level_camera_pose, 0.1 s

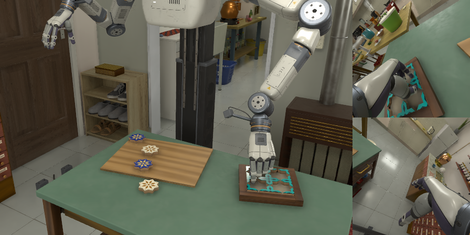R -468 303 1499, 0 100 0, -54 0 -84, 96, tips 15 -12 123, 21 106 124, 4 106 125, -13 107 122, -28 104 102. L 242 598 963, -1 100 0, 11 0 99, 13, tips 15 -27 124, 15 -67 125, 7 -43 72, -10 -39 64, -21 -39 58. Base. Camera 631, 0 39 92, 100 -1 0
R383576625500600500446500416096t500500500i500500500m500500500r500500500l500500500 L561649491499600500511500599013t500500500i500500500m500500500r500500500l500500500 B500500500

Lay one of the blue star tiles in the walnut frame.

L561647491499600500511500599034t501519500i500482500m500499502r500500502l500500501
